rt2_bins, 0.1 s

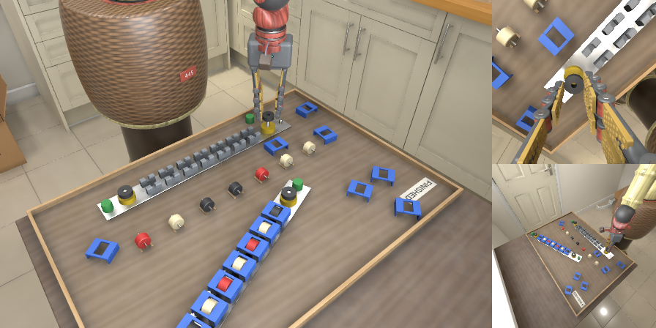R 488 -13 71, -1 1 -100, -85 -53 0, 28. Base. Camera 940 -641 599, -48 57 -67, 78 63 -2

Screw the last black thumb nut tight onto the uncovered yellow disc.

0 128 128 126 127 127 135 221 128 128 128
